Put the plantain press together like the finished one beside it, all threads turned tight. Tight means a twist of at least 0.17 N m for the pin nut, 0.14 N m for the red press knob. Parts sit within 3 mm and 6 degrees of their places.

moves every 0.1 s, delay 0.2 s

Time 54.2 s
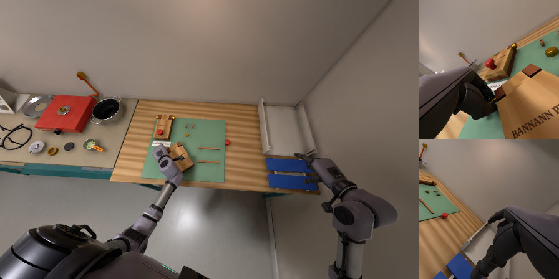C564 R597646289492594533479466592071t515488623i526604624m505543574r489540566l473537560e590641179 L430706327478595522553531421005t515466625i521445626m505445626r488457556l472460551e431656220

Li500499500m500499500
Lt500500499i500499500m500499500
Lt500503500i500497500m500497500
Lt500507500i501492500m500492500r500501503l500501502
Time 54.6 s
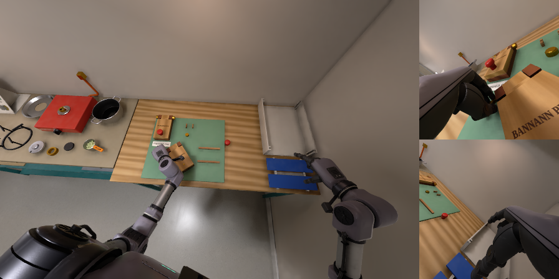C564 R597646289492594533479466592071t515488623i526604624m505543574r489540566l473537559e590641179 L430706327478595522553531421009t515468625i521444626m505444626r488457556l472460551e431656220

Lt500509500i501489500m500489500r500502506l500501504
Lt500506500r500503507l500501504
Lt500502500r500501506l500501505
Lt500499500r500500504l500501504
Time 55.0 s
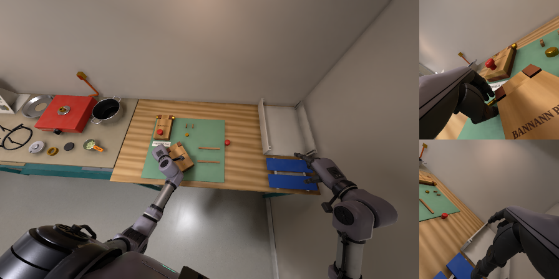C564 R597646289492594533479466592071t515488623i526604624m505543574r489540566l473537559e590641179 L430706328478595522553531421027t515475624i522434626m505434626r489460561l473461554e431656220

Rt500502500i499494501 Lr500500503l500501504
R497503503501498498500t500505501i499491501 L501497500t500501500i500498500m500498500
R493507507502495496500t500508501i499488501 L501493499
R487513514504491492500t500509501i499489500 L502487497
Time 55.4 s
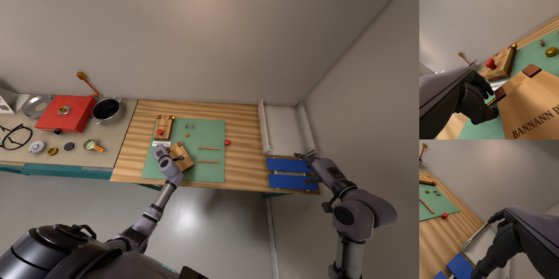C564 R597646289493594534478466591066t515490623i525599625m505543574r489540566l473537559e589642180 L431706327478595522553531421028t515475624i522432626m505432626r489460566l473462559e432656220

R482518521505487488500t500511500i499489500 L504482496500501500500
R476523527507482485500t500511500i499490500 L508476497500504500500
R472527532508479483500t500511500i499489500 L511470499500509500500
R470530533509478481500t500511500i499489500 L515468501501515499500
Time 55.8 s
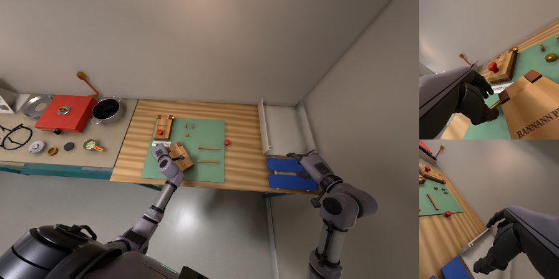C564 R590653297500592540457464583047t515503624i524585626m505543574r489540566l473537559e576650191 L432699326478595522552531420031t515476625i522430626m505430626r489460566l473462559e433656218

R470530533509478480500t500511500i500495500 L518467504501521499500
R471530532509478480500t500505500 L521466507500527499500
R472529532509478481500t500508499i499490498m500500499r500500499l500500499 L523466510500531498500
R475526529508481484500t500497500i500498500m500501500r500501500l500501500 L523466512501532498500
